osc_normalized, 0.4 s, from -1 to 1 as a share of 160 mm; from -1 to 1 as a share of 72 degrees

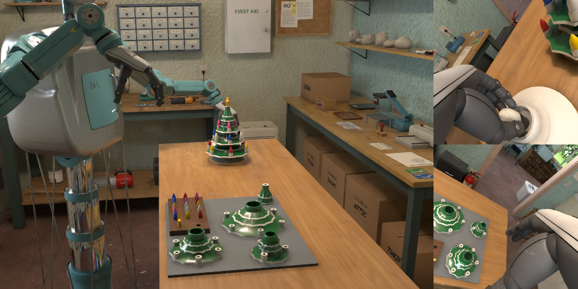R 429 -371 413, 0 0 -100, 100 0 0, 96, tips 15 -12 123, 21 106 124, 4 106 125. L 411 647 81, -1 1 -100, -100 5 1, 20, tips 18 -28 124, 24 -63 125, 7 -65 125. Base. Camera 921 -1424 619, -25 93 -28, 97 26 -2

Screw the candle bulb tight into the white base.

[0.000, 0.000, 0.000, 0.000, 0.000, 0.000, -1.00, 0.000, 0.000, 0.000, 0.000, 0.000, 0.000, 0.000, 0.000, 0.000, 0.006, 0.005, -0.003, 0.000, 0.002, 0.505, 0.52, 0.000, 0.000, 0.000, 0.000, 0.000, 0.000, 0.000, 0.000, 0.000, 0.000, 0.000, 0.000]
